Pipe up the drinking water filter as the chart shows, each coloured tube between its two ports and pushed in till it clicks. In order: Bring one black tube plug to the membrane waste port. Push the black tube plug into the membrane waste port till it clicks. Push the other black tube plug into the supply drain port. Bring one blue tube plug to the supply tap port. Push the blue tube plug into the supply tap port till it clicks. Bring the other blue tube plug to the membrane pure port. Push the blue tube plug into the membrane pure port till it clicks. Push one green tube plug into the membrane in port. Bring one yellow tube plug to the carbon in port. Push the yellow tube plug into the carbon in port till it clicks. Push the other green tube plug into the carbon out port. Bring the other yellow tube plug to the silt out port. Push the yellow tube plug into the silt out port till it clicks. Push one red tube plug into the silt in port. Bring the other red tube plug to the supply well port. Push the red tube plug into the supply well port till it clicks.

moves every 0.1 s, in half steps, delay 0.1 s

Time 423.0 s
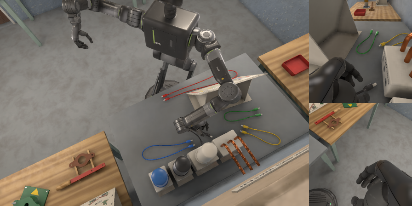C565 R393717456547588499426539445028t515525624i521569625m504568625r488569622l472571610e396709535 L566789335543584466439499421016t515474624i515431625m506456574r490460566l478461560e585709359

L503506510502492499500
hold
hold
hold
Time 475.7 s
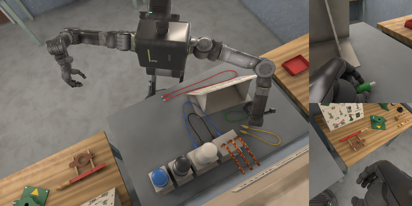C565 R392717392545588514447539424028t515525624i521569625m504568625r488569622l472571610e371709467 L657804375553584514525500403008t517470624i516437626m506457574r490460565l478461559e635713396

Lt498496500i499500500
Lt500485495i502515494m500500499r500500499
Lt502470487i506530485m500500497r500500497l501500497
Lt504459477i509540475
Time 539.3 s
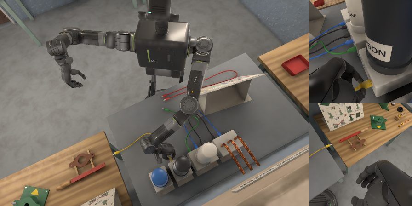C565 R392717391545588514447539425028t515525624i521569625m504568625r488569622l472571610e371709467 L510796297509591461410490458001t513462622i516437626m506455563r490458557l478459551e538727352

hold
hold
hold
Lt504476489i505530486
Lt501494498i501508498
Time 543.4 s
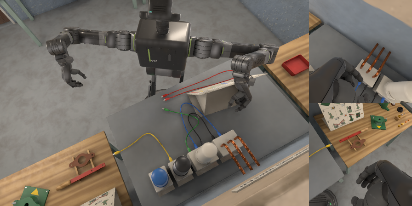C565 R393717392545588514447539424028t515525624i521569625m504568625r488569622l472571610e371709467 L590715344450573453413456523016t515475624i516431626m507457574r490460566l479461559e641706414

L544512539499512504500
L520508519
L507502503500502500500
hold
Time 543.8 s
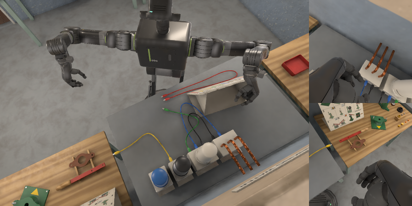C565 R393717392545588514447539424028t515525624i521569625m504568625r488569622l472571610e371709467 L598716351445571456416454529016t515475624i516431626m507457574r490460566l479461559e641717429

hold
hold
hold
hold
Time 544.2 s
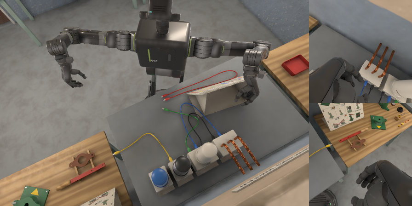C565 R393717392545588514447539424028t515525624i521569625m504568625r488569622l472571610e371709467 L598716351445571456416454529016t515475624i516431626m507457574r490460566l479461559e641717429

L499500494
hold
hold
hold
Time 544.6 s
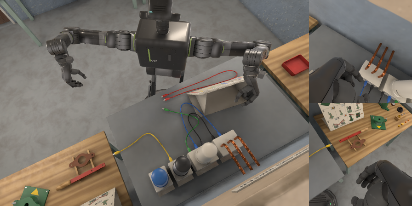C565 R393717392545588514447539424028t515525624i521569625m504568625r488569622l472571610e371709467 L598717350445571456416454529016t515475624i516431626m507457574r490460566l479461559e641717429

hold
Rt500498500i500503501m500499499
Rt500489502i499513503m501488491r500492496l501497499
Rt500476501i497526501m501481475r501477482l504482492
Rt500468499i495530498m502478458r502471460l507469474
Rt501474497i496523496m502488462r503481454l506473458
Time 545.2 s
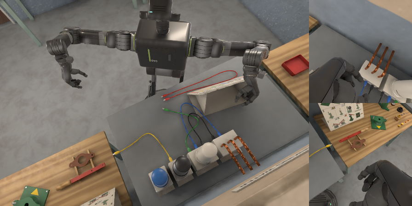C565 R393717392545588514447539424046t515509626i519588628m504551607r488552610l475558605e371709467 L598717350445571456416454529016t515475624i516431626m507457574r490460566l479461559e641717429

Rm501496477r501495466l502488462
Rr500500488l500498480
Rm500500497r500500498l500502494
Rt499504501i499499500r500501497l500501496
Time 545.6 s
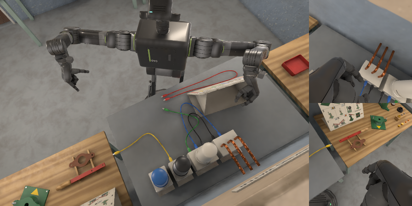C565 R393717392545588514447539424070t515489623i516605624m506543576r490539569l479538563e371709467 L598717350445571456416454529016t515475624i516431626m507457574r490460566l479461559e641717429

R504506487496502501500t499511501i499494501l500501497
R507516472490506502500t500516501i500489501
R515536447480510502500t500513500i500486501
R523552425470514501500t500511500i500487500
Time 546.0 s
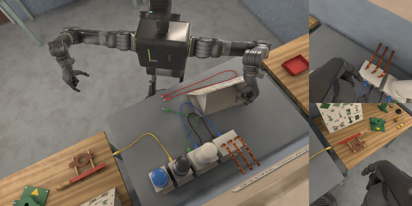C565 R394719388545589509445535424053t515502625i515596625m506543575r490541566l478539560e371709467 L598717350445571456416454529016t515475624i516431626m507457574r490460566l479461559e641717429

R525562412464514502500t500512500i500487500
R525566410460514503500t500514500i500488500
R521566413458512501500t500512500i500487500
R519564422457508499500t500510500i500488500
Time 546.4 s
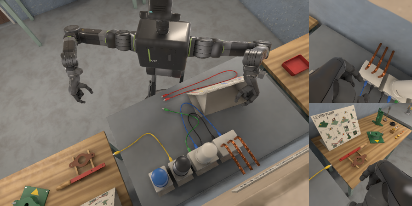C565 R398731371543589484438516423029t515517625i515579625m506543574r490541566l478539560e371710469 L598717350445571456416454529016t515475624i516431626m507457574r490460566l479461559e641717429

R514562428457504499500t500499500i500498500e504512509
R510560433457502499500t501512497i501487497m500500498r500500499l501500499
R508556442459500497500t500501500i500497500m500501500r500499500l501500500
R505552450463498496500t500503500i500498500
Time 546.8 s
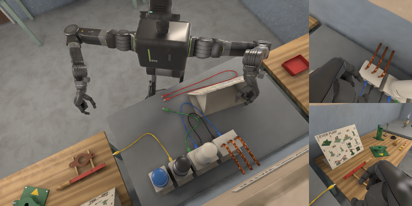C565 R401742357543581460436496423014t515526623i516567624m506543573r490540566l479539559e372711470 L598717350445571456416454529016t515475624i516431626m507457574r490460566l479461559e641717429

R502540463471496497500t501511498i501490498m500500499r500500499l500500499
R502528475479496498500t500499500i500502500m500499500r500500499l500500499
R500514486i499503501m500500501r500501500l500500501
Rt499494502i499506502r500500501l500500501
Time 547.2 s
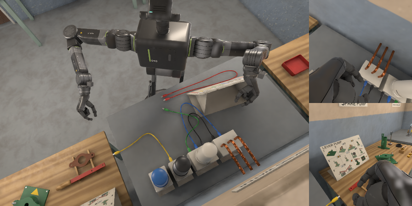C565 R401749350545572448438483423009t516530623i516565624m506543573r490540565l479539559e371711468 L598717350445571456416454529016t515475624i516431626m507457574r490460566l479461559e641717429

Rt500498501
R500500498
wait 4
R499500496
R499502494
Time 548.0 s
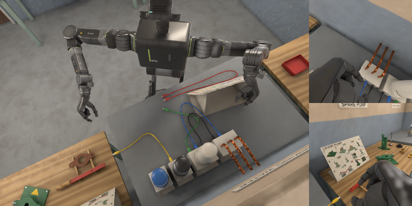C565 R401750350545572447438483424016t515525625i515569626m506544574r490540566l479539560e371711468 L598717350445571456416454529016t515475624i516431626m507457574r490460566l479461559e641717429

R499502494
hold
hold
hold
B499500505
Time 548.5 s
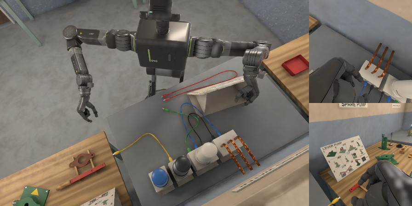C565 R401750349545572447438483424016t515525625i515569626m506544574r490540566l479539560e371710467 L598717350445571456416454529016t515475624i516431626m507457574r490460566l479461559e641717429

B498500513
B497499525
B495499535
B493499545
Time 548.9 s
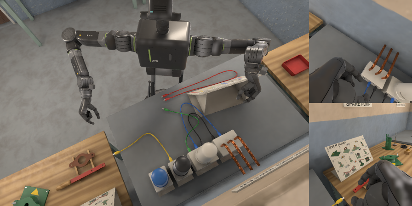C565 R406750345548572449442483421016t515525625i515569626m506544574r490540566l479539560e370711463 L602717356448571453415454525016t515475624i516431626m507457574r490460566l479461559e642717435

B492499554
B491498561
B490498569
B489498574
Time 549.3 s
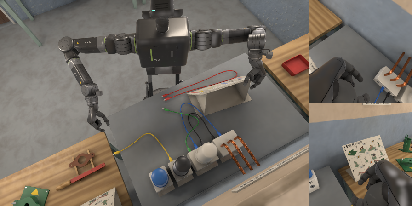C565 R423750334555572458456483412016t515525625i515569626m506544574r490540566l479539560e368710446 L615717376456571445412454511016t515475624i516431626m507457574r490460566l479461559e641717459

B489498578
B488498581
B488498583
B488497582
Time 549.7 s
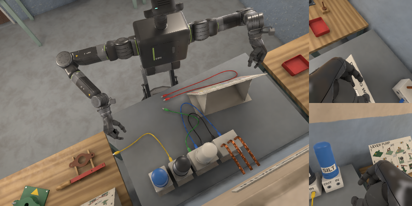C565 R450750322564572472477483404016t515525625i515569626m506544574r490540566l479539560e370710419 L626717408470571437412454490016t515475624i516431626m507457574r490460566l479461559e633717493

B488497580
B488498577
B489498574
B490498568
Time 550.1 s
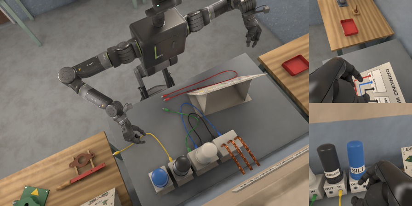C565 R478750318569572487500483401016t515525625i515569626m506544574r490540566l479539560e379710393 L630716442485571431417454470016t515475624i516431626m507457574r490460566l479461559e617717527

B491498561
B492499553
B494499543
B495499534
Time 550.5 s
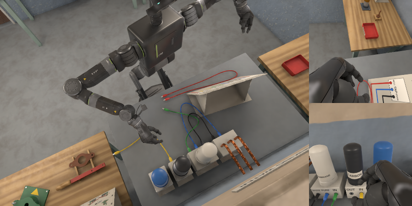C565 R499750318570572499517483403016t515525625i515569626m506544574r490540566l479539560e389710375 L628716467497571430423454456016t515475624i516431626m507457574r490460566l479461559e599717550

B497499523
B498500513
hold
hold
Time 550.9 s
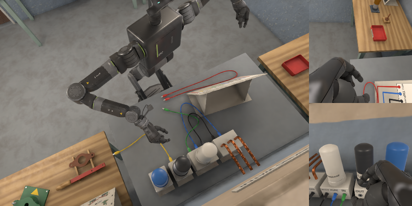C565 R507750319570572503522483404016t515525625i515569626m506544574r490540566l479539560e395710368 L626716476501571430426454452016t515475624i516431626m507457574r490460566l479461559e591717558

hold
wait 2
R501500499
R510498498497496500500
R521494498493490499500
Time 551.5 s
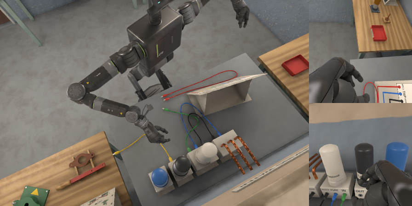C565 R507750319570572503522483404016t515525625i515569626m506544574r490540566l479539560e395710368 L626717476501571430426454452016t515475624i516431626m507457574r490460566l479461559e591717558

R537492498486480498500
R553490504479470497500
R566492514473460497500
R578494527472452499500
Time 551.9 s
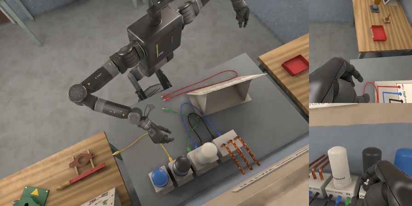C565 R513748320570571505533474409016t515525625i515569626m506544574r490540566l479539560e398708364 L626717476501571430426454452016t515475624i516431626m507457574r490460566l479461559e591717558

R584502544472442499500
R590512565470430500500
R585530585470420503500
R575544602473412506500e593482441
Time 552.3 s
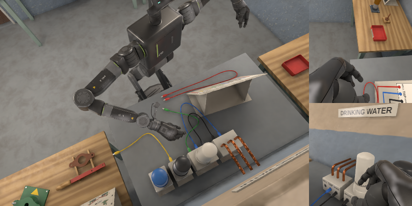C565 R528749328566573517563458434016t515525625i515569626m506544574r490540566l479539560e409703354 L626717476501571430426454452016t515475624i516431626m507457574r490460566l479461559e591717558

R555560615478406510500e602486447
R530576624480400517500e608494452
R505584623483398522500e610498459
R479590613487400526500e613504467 Le501502499
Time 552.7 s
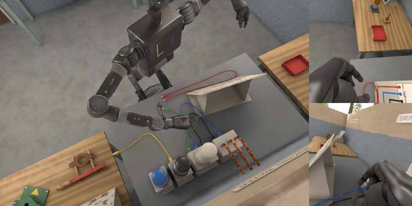C565 R539760350543581539590457491016t515525625i515569626m506544574r490540566l479539560e428700343 L626717475501571430426454452016t515475624i516431626m507457574r490460566l479461559e591717558

R460588596489404530500e612506474
R446582578492408533500e611510482
R439572558490414534500e606516490 Le500502500
R438562539492424536500e592518497
